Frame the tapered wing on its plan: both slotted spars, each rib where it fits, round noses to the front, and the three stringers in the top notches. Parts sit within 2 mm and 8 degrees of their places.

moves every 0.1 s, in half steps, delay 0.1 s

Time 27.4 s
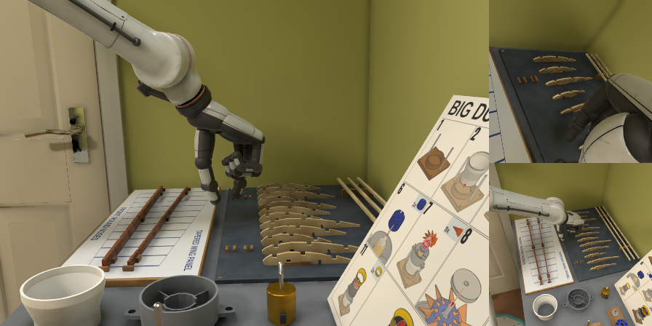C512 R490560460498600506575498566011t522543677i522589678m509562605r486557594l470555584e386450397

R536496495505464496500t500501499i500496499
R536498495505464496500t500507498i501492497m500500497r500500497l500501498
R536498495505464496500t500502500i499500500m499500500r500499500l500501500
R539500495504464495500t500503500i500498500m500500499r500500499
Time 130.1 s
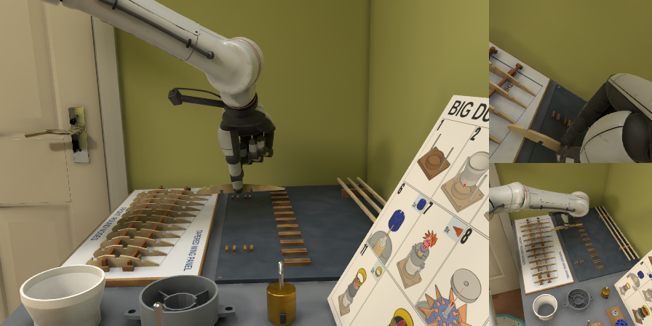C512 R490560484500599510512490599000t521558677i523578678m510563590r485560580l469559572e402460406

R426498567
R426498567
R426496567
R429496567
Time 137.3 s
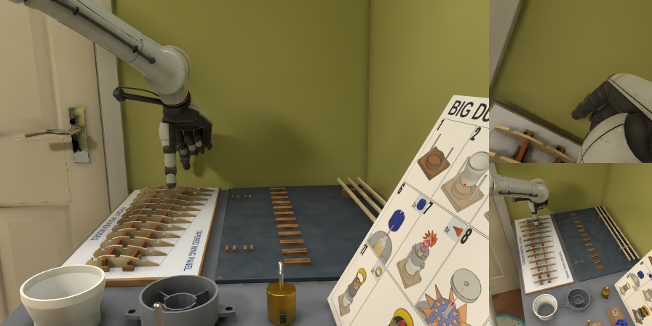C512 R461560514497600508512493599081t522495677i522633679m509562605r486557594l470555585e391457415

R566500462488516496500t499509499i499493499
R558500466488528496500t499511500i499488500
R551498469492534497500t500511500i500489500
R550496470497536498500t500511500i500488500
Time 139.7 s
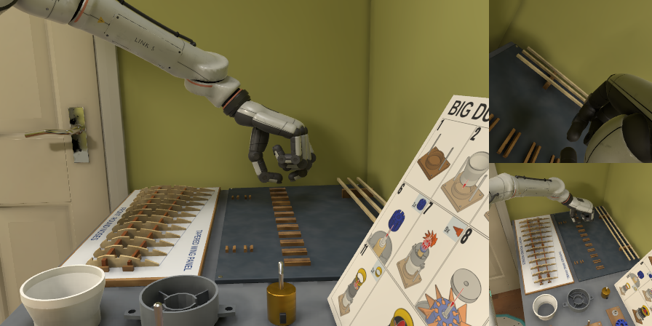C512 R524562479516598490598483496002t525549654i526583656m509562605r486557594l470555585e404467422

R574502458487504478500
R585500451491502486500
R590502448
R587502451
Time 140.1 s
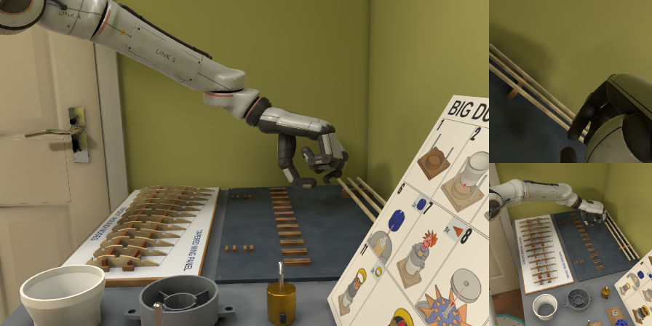C512 R543563469525595483596473495002t525549654i526584656m509562605r486557594l470555585e413474423

R571506459
R554508468
R532514481
R514516491
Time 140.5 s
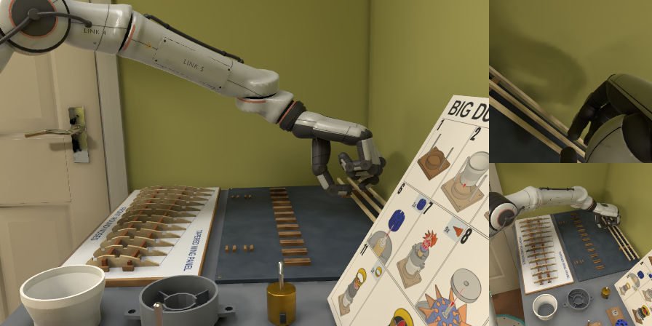C512 R556565462525595483596473495002t525549654i526584656m509562605r486557594l470555585e420482421

R502512497
hold
hold
hold
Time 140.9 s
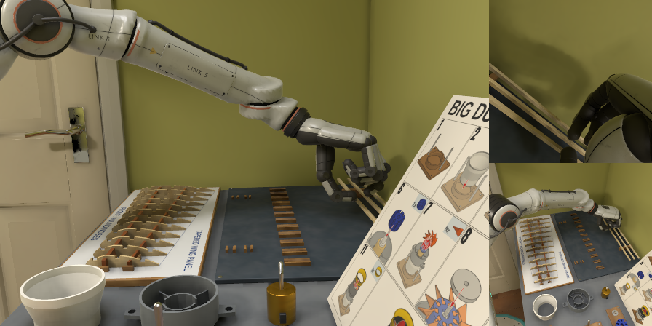C512 R556567461526595483596472495002t525549654i526584656m509562605r486557594l470555585e421482421

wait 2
R498500499
R500504500500500497500
R500508500
R498510499
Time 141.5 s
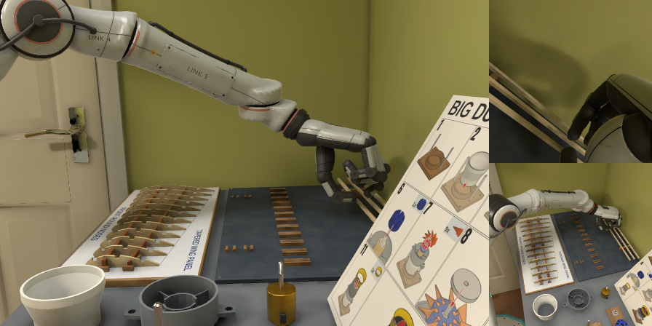C512 R556569462527595482596471495002t525549654i526584656m509562605r486557594l470555585e421483422

R498508499
R498508499
R498508499
hold
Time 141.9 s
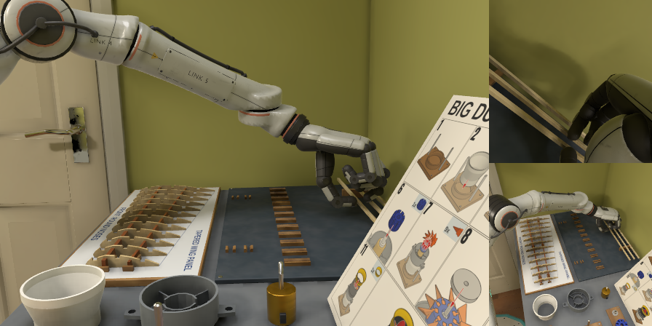C512 R556571462527595482596471495002t525549654i526584656m509562605r486557594l470555585e421484422

hold
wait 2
Rt500503500i500498500
Rt500505500i500496500
Ri500496500
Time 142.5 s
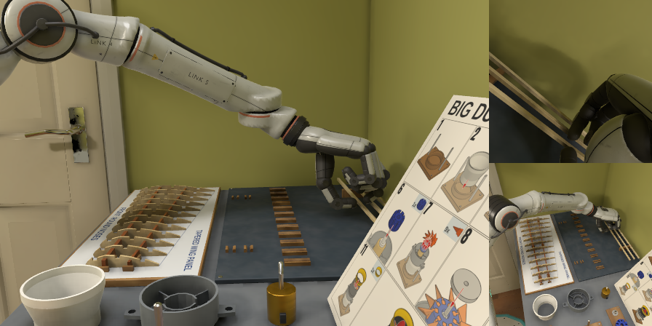C512 R556571462527595482596471495000t525551654i526583656m509562605r486557594l470555585e421484422

Rt499504500i500495500
Rt500503500i501495500
Rt500503500i501495500
R500496497t500503500i500499500
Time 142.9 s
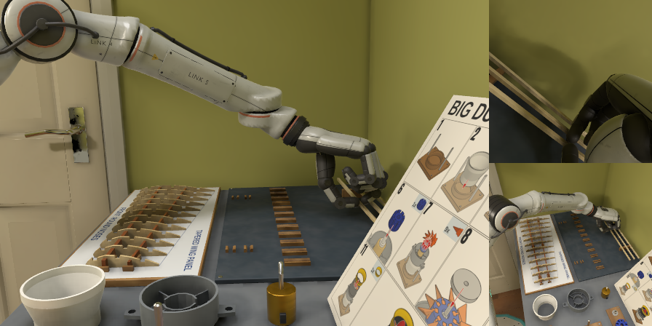C512 R556571462527595482596471495000t524555655i526578657m509562605r486557594l470555585e421484422

R498486496t500501499i500499499m500500499
R495472496t500502498i500497498m500500496r500500496l501501496
R481456498m500499495
R463450499502502501500t501503499i501496499m500500495r500500496
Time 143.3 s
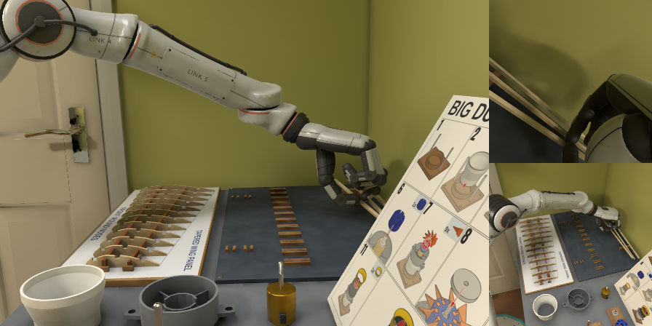C512 R556567462528595482596471495000t524555654i526577657m509562603r486557591l470556582e419481421

R431464498504502505500m500500495r500500496l500501497
R406484499504504508500m500500496r500500496l500501497
R393494499506504509500i500497498m500500496r500501496l500501497
R393496499504504511500
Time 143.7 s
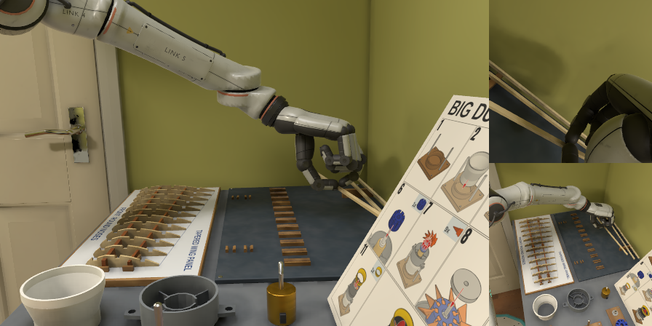C512 R540561462525596485596474493000t524555655i527576657m509561597r486557586l470557578e407467418

R394498497505506514500
R393500499505506514500m500501499r499502498l500500499
R396500499505506514500
R396498499506506515500
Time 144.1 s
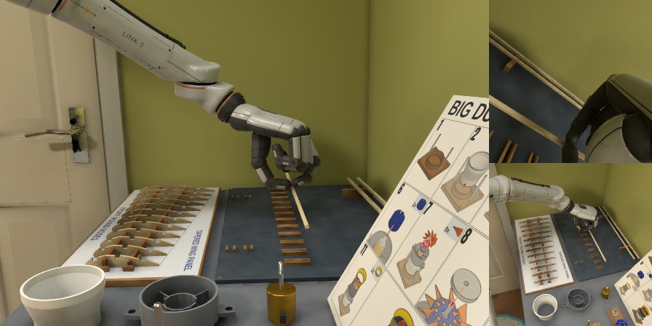C512 R516561462518598488597481488000t524555655i526576657m510562594r486559584l469558577e395458414

R391498498506506515500
R394498497505506514500
R393500499505506514500
R393500499505506514500
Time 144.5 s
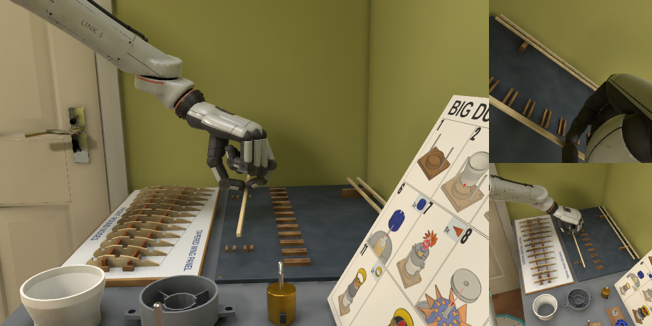C512 R492561462510599492598489484000t524555655i526576657m510563594r485559584l469558576e382451408

R394500500504504511500
R397502500503504510500
R411508498
R433516499
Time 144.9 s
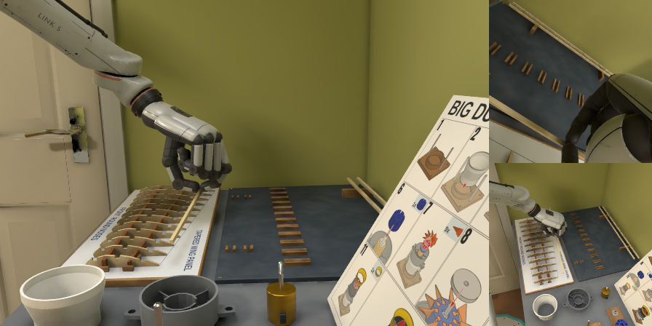C512 R470562463505600495598495480000t524555655i526576657m510563594r485559584l469558576e371447402

R463522499
R483524500
R496516499
R500504497500500503500
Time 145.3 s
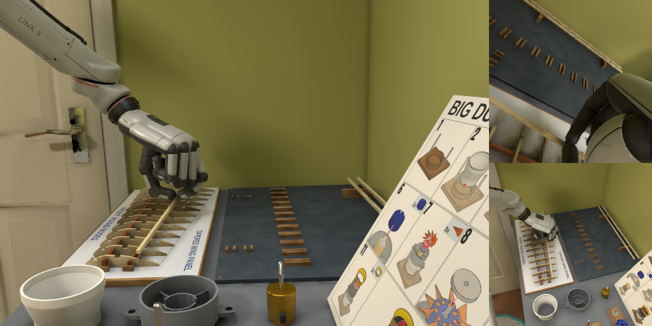C512 R462566463503600495598496480000t524555655i526576657m510563594r485559584l469558576e370447402

hold
hold
R498500499
R500502500494500501500
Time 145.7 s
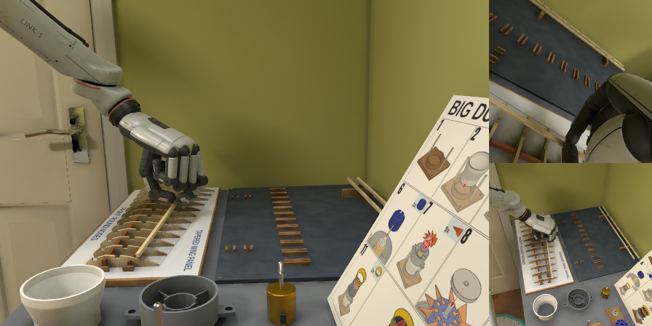C512 R463566463502600495598497480000t524555655i526576657m510563594r485559584l469558576e371447402

R500506500489500502500
R500508500488502503500
R500510500490502503500
R500508500
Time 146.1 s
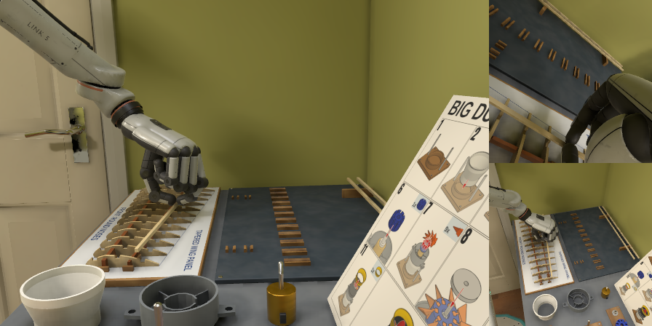C512 R463568463501599487598497479000t524555655i526576657m510563594r485559584l469558576e374448406

R500508500
R500508497
R500508497
R500506497500498500500
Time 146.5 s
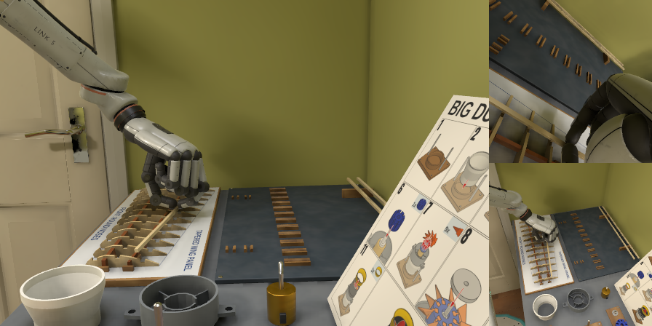C512 R463570463500599486598497479000t524555655i526576657m510563594r485559584l469558576e374449407

R500506497498496499500
R500506497501496498500
R498506499504498501500i500498499
R500504497505502506500
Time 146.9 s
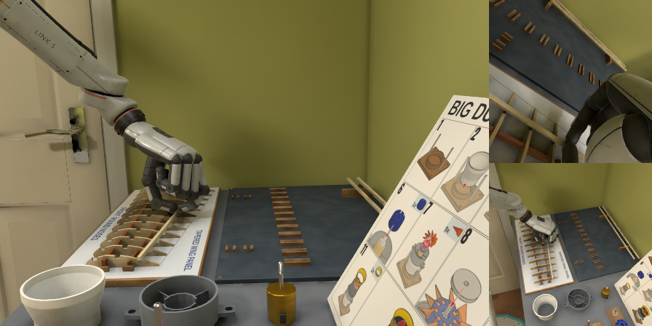C512 R463572463501599487598497482000t524555655i526576657m510563594r485559584l469558576e375449407

R501502496504502511500
R504502495504500518500
R504502498503500522500
R503500500502500517500
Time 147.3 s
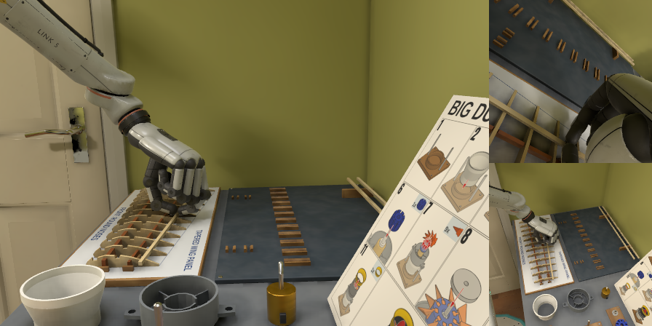C512 R463573463490599489598507481000t524555655i526577657m510563594r485559584l469558576e377450408

hold
hold
Ri500498499
R500496497t500501499i500499500
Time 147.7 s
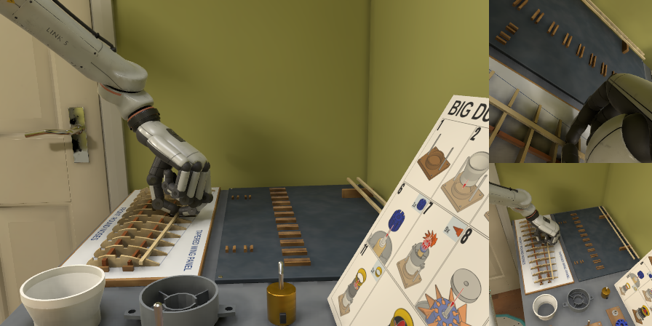C512 R463573463485598490597513481000t524555655i526577657m510563594r485559584l469558576e378450408

R500494497t500499500i500501500
R500492497t500498500i500502500
R500486497t500497500i500503500
R500476497t500495500i499506500m500500503r500499503l500500502
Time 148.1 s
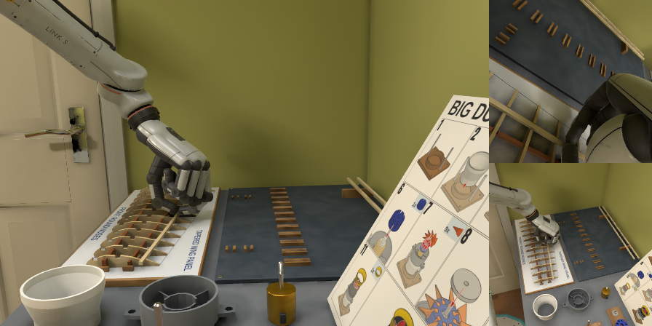C512 R463572463485598490597513481000t524554655i526578657m510563594r485559584l469558576e377449407

R510464497m500498505r500498507l501498504
R525456497m500498506l501498504
R555466497499498494500m499498505r500499506l501498504
R581480499497496488500m499500503l501499503
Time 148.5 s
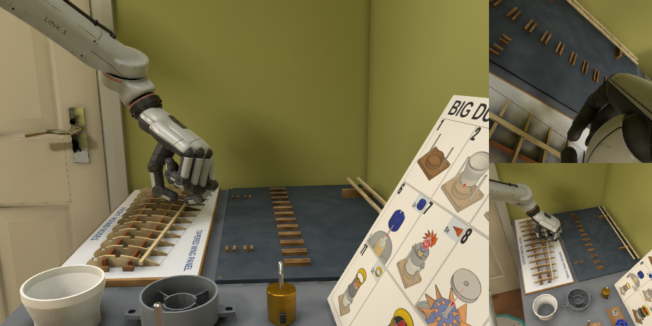C512 R467564462486599490597512481001t524550655i525583657m510560600r486557590l469556581e378449406

R594494498496496485500m500500503r500500503
R598498496498494483500m500501503l501500502
R599500495497494480500
R598498496497494478500m500501502
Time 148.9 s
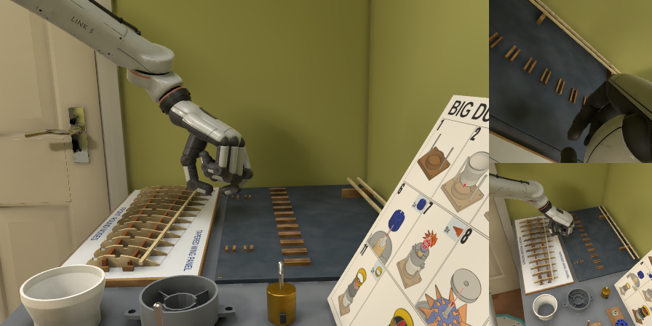C512 R488563462497599487599502485001t524549655i525584657m509560603r486557593l470555584e387454411

R597498498495492476500m500501502
R597498498495492476500
R597500498497494478500
R600500498497494478500
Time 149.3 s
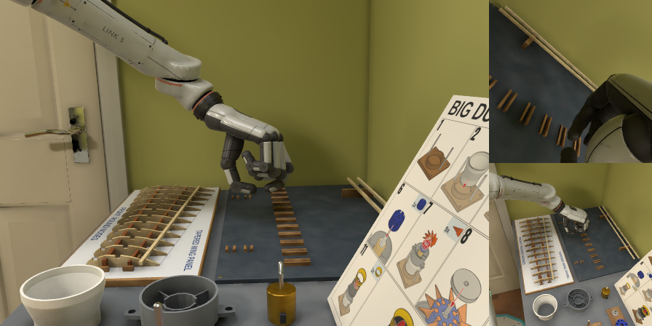C512 R511563462512598484599487490002t524549655i525584657m509561605r486557594l470555584e397459415

R598500496497494478500
R597500498499494479500
R600500498499496484500
R600500498498498489500
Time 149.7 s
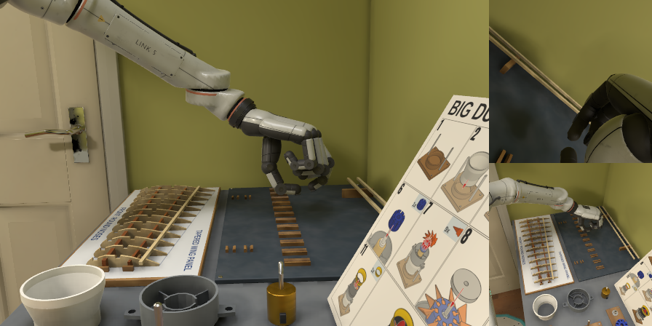C512 R534563462525595482596474494002t524549655i525584657m509561605r486557594l470555584e408468419

R602498497
R597500498
R582502497
R560508498
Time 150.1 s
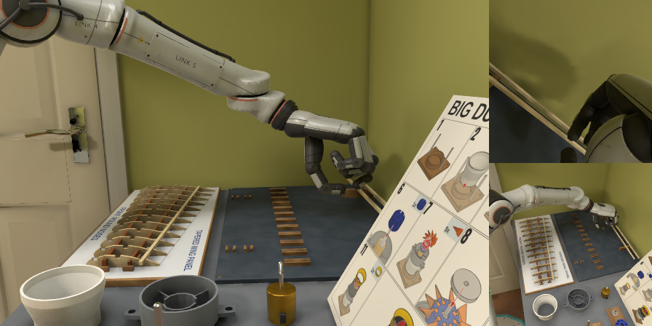C512 R556564462526595481596472495002t524549655i525584657m509561605r486557594l470555584e421483422

R535514497
R516518499
R504510501
hold
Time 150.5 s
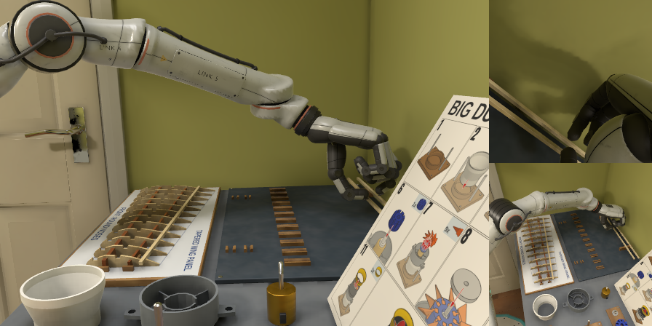C512 R563567462528594482596471495002t524549655i525584657m509561605r486557594l470555584e424488422

hold
hold
R498502499
R498506499
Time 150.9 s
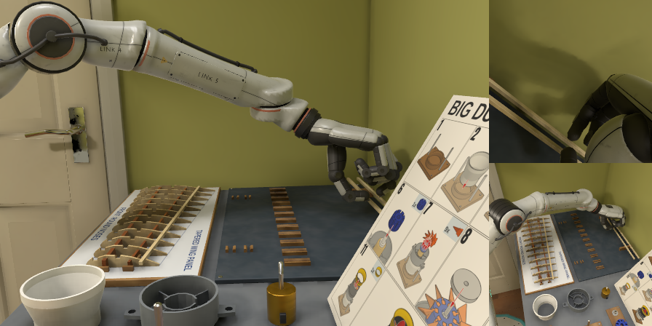C512 R563567462528594482595470495002t524549655i525584657m509561605r486557594l470555584e424488422

R498508499
R497508498
R497510498501498498500
R500510497
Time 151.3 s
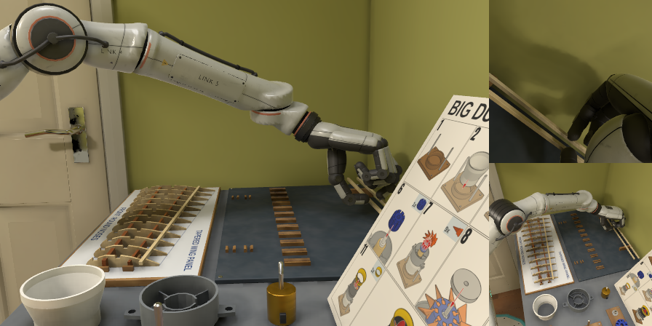C512 R562570462528594482595470495002t524549655i525584657m509561605r486557594l470555584e425488422

R500506497
hold
hold
hold
